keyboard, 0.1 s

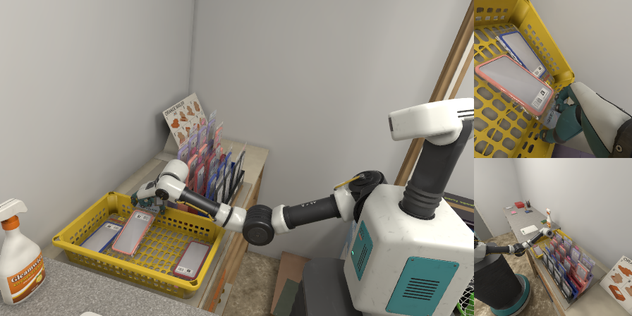R -213 720 932, 10 96 27, -98 5 19, 58, tips 15 5 125, 21 42 64, 4 115 124, -10 38 59, -21 38 54. Base. Camera 1650, 6 45 89, 99 -13 0

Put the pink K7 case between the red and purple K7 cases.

> x8 thumb 0 11 0 middle 0 -9 2
